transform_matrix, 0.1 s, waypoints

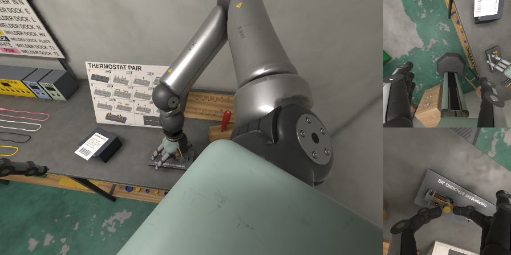R 337 -265 52, 1 0 -100, 45 90 0, 19, tips 0 -19 129, 23 95 135, 0 18 131, -23 97 134. L 398 102 361, 0 0 -100, 0 -100 0, 126, tips 0 76 145, 23 -74 147, 0 -74 147, -23 -74 147. Base. Head -52 52. Camera 100 -60 638, 38 -48 -79, -79 -62 0
right matrix: -0.895 0.445 0.008 0.337 0.445 0.895 0.001 -0.265 -0.007 0.004 -1.000 0.052; gripper: 0.019; thumb: 0.000 -0.019 0.129; index: 0.023 0.095 0.135; middle: 0.000 0.018 0.131; ring: -0.023 0.097 0.134
left matrix: 1.000 0.000 -0.003 0.398 0.000 -1.000 0.001 0.102 -0.003 -0.001 -1.000 0.361; gripper: 0.126; thumb: 0.000 0.076 0.145; index: 0.023 -0.074 0.147; middle: 0.000 -0.074 0.147; ring: -0.023 -0.074 0.147
base: 0.000 0.000 0.000
head: -0.907 0.909

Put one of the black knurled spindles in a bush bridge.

right matrix: -0.903 0.429 0.013 0.338 0.429 0.903 0.003 -0.265 -0.010 0.008 -1.000 0.056; gripper: 0.018; index: 0.023 0.102 0.130; middle: 0.000 0.017 0.131; ring: -0.023 0.102 0.130
left matrix: 1.000 0.000 -0.002 0.398 0.000 -1.000 0.000 0.102 -0.002 0.000 -1.000 0.361
head: -0.897 0.908
